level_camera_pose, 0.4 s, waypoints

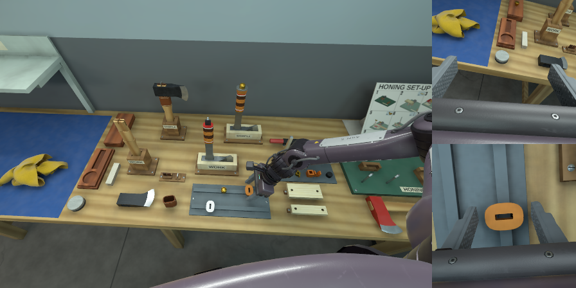R 131 727 338, -41 91 2, 5 0 100, 63. L -574 456 10, 4 42 91, 99 -10 1, 110. Base. Head -13 52. Camera 760, 0 79 62, 100 0 0
R533682334459591502505500600063 L356614252504542591599490501110 B500500500 E500500

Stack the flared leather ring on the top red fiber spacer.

R533682334460591502505500600039 L357614252504542591599490501110 E503500
